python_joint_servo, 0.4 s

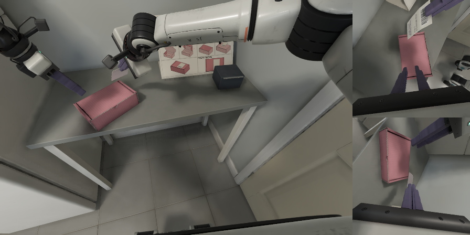R joints 105 3 -109 74 -108 38 -38, 646 141 199, 61 46 -64, 52 39 77, 0. L joints 109 50 -114 75 -67 67 -28, 597 309 146, 23 -25 -94, -74 -68 0, 27. Torso joints 307. Base. Head -6 50. Camera 146 -8 491, 63 -6 -77, -10 -100 0
right.servo_j([1.832, 0.051, -1.905, 1.291, -1.892, 0.659, -0.663])
right.gripper.move(0.000)
left.servo_j([1.905, 0.877, -1.991, 1.316, -1.164, 1.162, -0.485])
left.gripper.move(0.027)
torso.move(0.307)
base.move(0.000, 0.000, 0.000)
head.move(-0.098, 0.881)

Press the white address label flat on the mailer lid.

right.servo_j([1.743, -0.139, -1.861, 1.061, -1.801, 0.621, -0.847])
left.servo_j([1.905, 0.876, -1.990, 1.316, -1.163, 1.162, -0.484])
head.move(-0.097, 0.880)
